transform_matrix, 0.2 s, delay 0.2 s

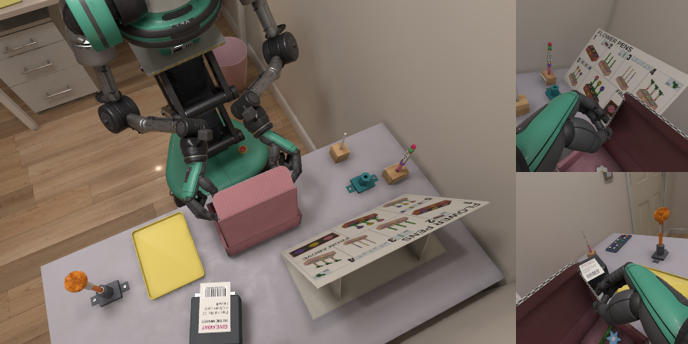R 592 -164 161, 76 27 -59, 34 -94 1, 2, tips 16 39 123, 24 60 127, 5 54 125, -10 43 56, -22 42 51. L 610 23 167, 68 -45 -57, -55 -84 0, 3, tips 20 -41 123, 24 -62 126, 7 -56 124, -10 -43 56, -22 -42 51. Camera 924 -206 950, -42 21 -88, 51 86 -4
right matrix: 0.556 0.336 0.760 0.592 0.207 -0.942 0.265 -0.164 0.805 0.010 -0.593 0.161; gripper: 0.002; thumb: 0.016 0.039 0.123; index: 0.024 0.060 0.127; middle: 0.005 0.054 0.125; ring: -0.010 0.043 0.056; little: -0.022 0.042 0.051
left matrix: 0.481 -0.548 0.685 0.610 -0.310 -0.837 -0.451 0.023 0.820 0.005 -0.572 0.167; gripper: 0.003; thumb: 0.020 -0.041 0.123; index: 0.024 -0.062 0.126; middle: 0.007 -0.056 0.124; ring: -0.010 -0.043 0.056; little: -0.022 -0.042 0.051

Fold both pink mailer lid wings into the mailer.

right matrix: 0.468 0.347 0.813 0.568 0.171 -0.938 0.302 -0.155 0.867 -0.002 -0.498 0.130; gripper: 0.000; thumb: 0.010 0.050 0.119; index: 0.022 0.045 0.122; middle: 0.006 0.050 0.123; ring: -0.010 0.042 0.056; little: -0.021 0.042 0.051
left matrix: 0.385 -0.597 0.704 0.584 -0.274 -0.802 -0.530 0.013 0.881 0.011 -0.473 0.137; gripper: 0.000; thumb: 0.017 -0.053 0.118; index: 0.022 -0.048 0.122; middle: 0.005 -0.049 0.122; little: -0.021 -0.041 0.051
